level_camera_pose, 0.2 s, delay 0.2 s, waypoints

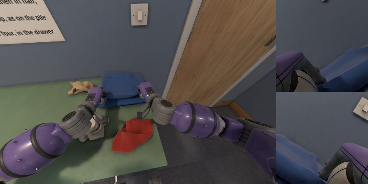R 12 396 345, -21 83 52, -21 -56 80, 1, tips 16 39 123, 21 56 126, 4 55 126, -13 48 122. L -180 397 316, 5 83 56, 4 56 -83, 3, tips 18 -39 124, 23 -58 127, 4 -56 126, -13 -51 122. Base. Head -9 49. Camera 1245, 0 75 66, 100 0 0
R503599336479583552479444580001t500500500i500500500m500500500r500500500 L455599329505583556504556417003t500500500i500500500m500500500r500500500 B500500500 E500500

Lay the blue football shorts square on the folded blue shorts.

R503602334479583551479445581000t503530485i499477490m501490494r501499499 L455602327505583555504555417000t501469484i497524489m501510495r501501499 E496500
